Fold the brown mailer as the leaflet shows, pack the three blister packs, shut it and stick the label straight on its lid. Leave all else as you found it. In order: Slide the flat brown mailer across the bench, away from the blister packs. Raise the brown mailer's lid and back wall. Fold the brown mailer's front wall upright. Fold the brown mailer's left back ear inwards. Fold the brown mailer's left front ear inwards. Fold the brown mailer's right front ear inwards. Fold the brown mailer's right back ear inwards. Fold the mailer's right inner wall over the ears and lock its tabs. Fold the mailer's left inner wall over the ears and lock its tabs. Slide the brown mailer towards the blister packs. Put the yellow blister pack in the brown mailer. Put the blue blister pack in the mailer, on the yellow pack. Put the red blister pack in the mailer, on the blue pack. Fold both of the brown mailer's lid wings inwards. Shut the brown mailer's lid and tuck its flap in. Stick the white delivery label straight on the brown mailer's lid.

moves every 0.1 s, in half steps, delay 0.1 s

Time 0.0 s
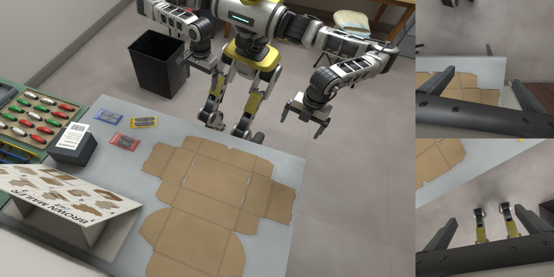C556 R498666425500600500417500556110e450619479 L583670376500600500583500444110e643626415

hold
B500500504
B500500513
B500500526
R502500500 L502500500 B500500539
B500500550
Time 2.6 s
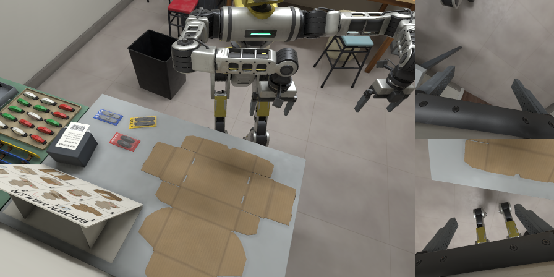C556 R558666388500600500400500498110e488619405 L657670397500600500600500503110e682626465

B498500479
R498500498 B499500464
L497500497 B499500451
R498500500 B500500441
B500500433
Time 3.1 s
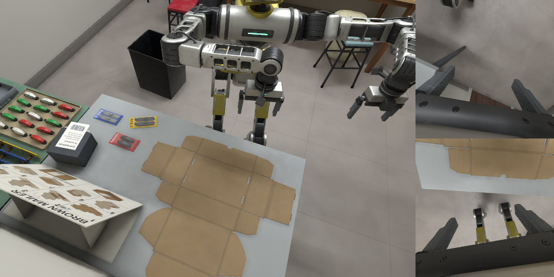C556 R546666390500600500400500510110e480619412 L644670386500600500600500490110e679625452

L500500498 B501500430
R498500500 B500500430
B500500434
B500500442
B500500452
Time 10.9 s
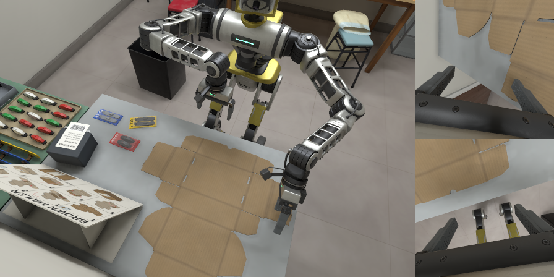C556 R511678399500600500410500544110e456630445 L559692303478580444528560574110e622657385

R500498500
L500502500
hold
R492502492496500501460 L500502500500500500460
R478506474489498505460 L500502500500500500460
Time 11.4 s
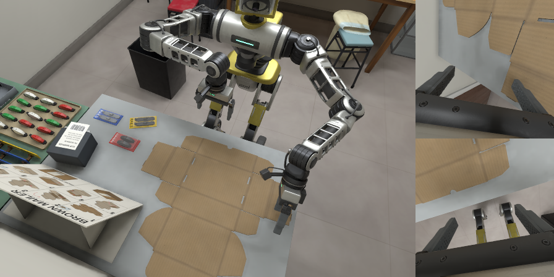C556 R511677399500600500410500544110e456630445 L559692304478580444528560574110e622657385

R464510457483498508460 L500504500500500500460
R453510443481498508460 L500504500500500500460
R443512435479496509460 L500504500502500500460
R436514424479496509463 L500504500502500500460
R431516419479498509500 L500506500
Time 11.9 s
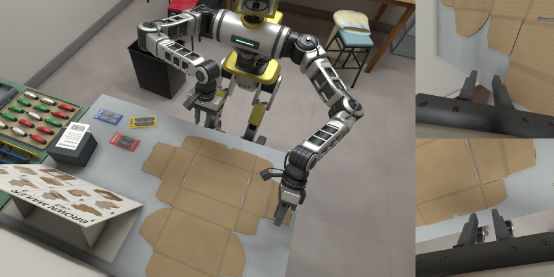C556 R499680384493598483409500541014e454631446 L559692304478580444528560575015e622658385

R431518417481498508500 L500508500
R429518417479498509500 L500506500
R431520417479496509500 L500504500
R431524417479496507500 L500504500
R433528418479498507500 L500506500
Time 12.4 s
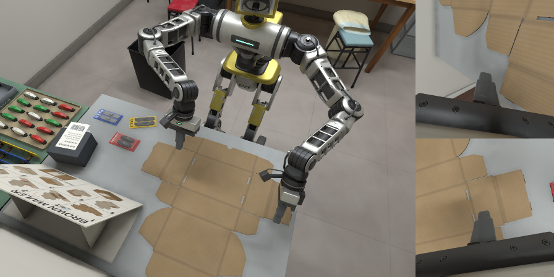C556 R478685362486593466408500539000e453636445 L559694304478580444529560575000e622658385

R436530422479498509500 L500506500
R444532430479496509500 L500506500
R452530441479496509500
R461526451479498509500 L500504500500502500500
R474520465483498506500
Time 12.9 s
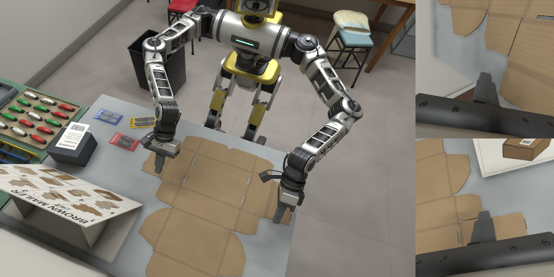C556 R462694343480584449407500537000e456644442 L559695304478580444529560575000e622659385

R488510484
hold
hold
hold
hold
R502524500 L500524502
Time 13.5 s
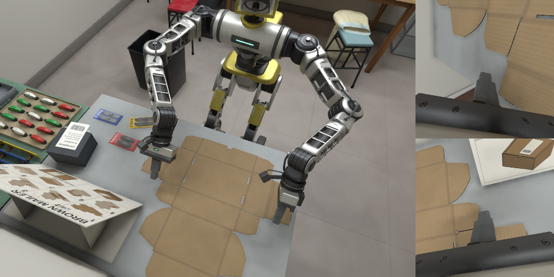C556 R459696340479580444407500536000e457647442 L559696304478580444529560575000e622659385

R504548499 L501548504500498500500
R504550499 L501550504
R502536502 L500536502
R503524503 L500526502
R502520502 L500520502
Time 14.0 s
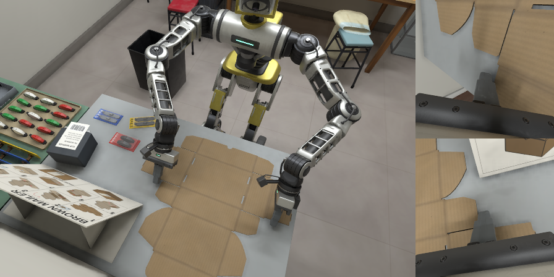C556 R460705340479580444407500536000e457651441 L559706304479580444528560575000e622662386

L500510502
R500508500500500500500
hold
hold
R511504506502498500500 L509506514
